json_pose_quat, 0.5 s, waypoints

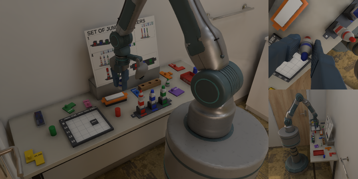R 483 7 156, 0 1 -100, -98 -22 0, 27. Base. Camera -233 610 784, 60 -56 -57, -70 -72 -2
{"arm": {"position": [0.483, 0.007, 0.156], "rotation": [0.002, -0.780, 0.625, 0.002], "gripper": 0.027}, "base": [0.000, 0.000, 0.000]}

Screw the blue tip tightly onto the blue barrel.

{"arm": {"position": [0.404, -0.107, 0.172], "rotation": [-0.002, -0.912, 0.411, 0.003], "gripper": 0.021}}
